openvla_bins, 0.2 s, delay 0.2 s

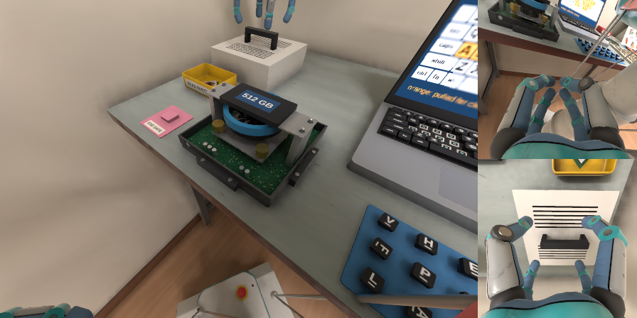R 54 -317 386, -1 65 76, -9 -76 64, 92, tips 0 -53 123, 53 0 124, 0 53 123, -53 0 123. L -127 146 134, 81 -23 54, 41 -42 -81, 13, tips 0 14 123, 13 0 124, 0 -13 124, -13 0 123. Base. Head -21 50. Camera 1069, 0 -64 -77

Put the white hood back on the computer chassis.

129 127 129 128 128 128 188 128 128 128 128 128 128 128 128 128 128 128 128 128 128 128 128 128 128 27 128 128 128 128 128 128 128 128 128 128 128 128 128 128 128 128 128
